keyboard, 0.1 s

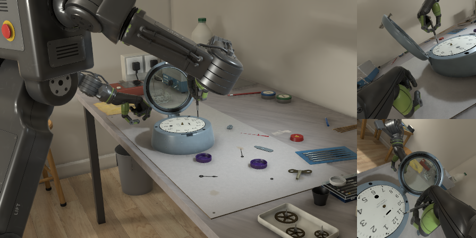R 46 427 1403, 2 99 11, -51 -8 86, 0, tips 18 35 106, 19 52 108, 7 45 63, -10 43 56, -22 42 51. L -151 528 1493, 36 93 -8, -88 31 -37, 3, tips 17 -34 107, 18 -60 107, 6 -43 74, -10 -40 66, -21 -39 59. Base. Camera 554, -1 33 94, 100 4 0

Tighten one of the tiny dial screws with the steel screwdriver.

R> a1 f1 w1 q11
